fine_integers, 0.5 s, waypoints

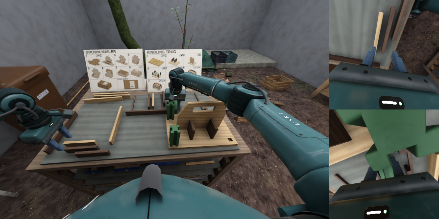R 600 -113 42, -1 0 -100, 17 99 0, 37. L 382 370 96, 0 -1 -100, -100 2 0, 46. Base. Head -6 43. Camera 112 -8 489, 73 -7 -68, -10 -100 0
60003,-11318,4235,-2663,-31240,-52,3723,38221,36979,9582,21928,-22385,76,4566,0,0,0,-966,7501

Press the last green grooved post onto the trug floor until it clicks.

60012,-11334,8745,-2671,-31251,-68,2745,38214,36980,9586,21928,-22385,78,4566,3,-1,2,-962,7502
